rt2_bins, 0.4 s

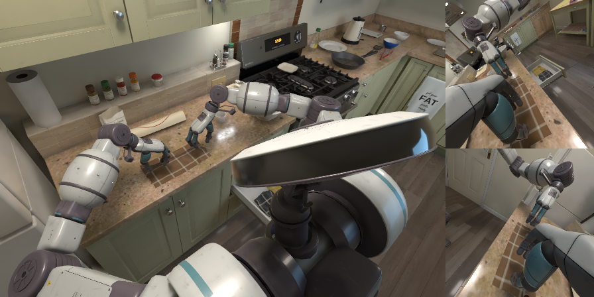R 696 -202 1010, 0 0 -100, 3 100 0, 45, tips 21 25 153, 30 90 154, 6 90 154. L 692 37 1011, 2 0 -100, -1 100 0, 45, tips 21 -25 153, 30 -91 155, 6 -91 154. Base. Camera 6 254 1796, 54 -46 -71, -62 -79 4

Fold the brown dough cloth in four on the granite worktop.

0 125 129 113 129 111 135 160 128 128 128 128 128 128 128 128 128 123 127 113 128 128 128 158 128 128 128 128 128 128 128 128 128 128 128 128
